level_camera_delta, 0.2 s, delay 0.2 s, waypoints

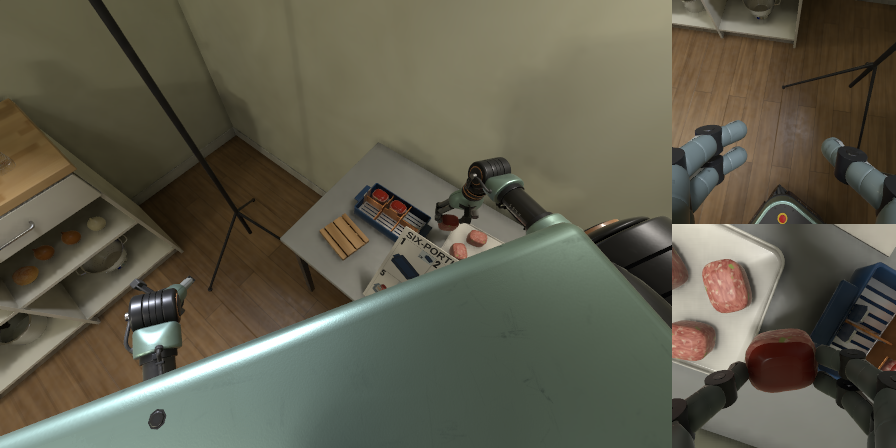R 373 752 411, -1 100 0, -98 -1 19, 50, tips 0 -36 145, 12 32 146, -12 31 146. L -429 708 149, -41 87 28, 57 0 82, 59, tips 0 39 145, 12 -37 147, -12 -38 147. Base. Camera 877, 0 89 46, 100 0 0

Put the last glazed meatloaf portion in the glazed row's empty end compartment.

R476498513501519500486t500503499i500497499m500498500 L500500500t500500500i500500500m500500500 B500500500
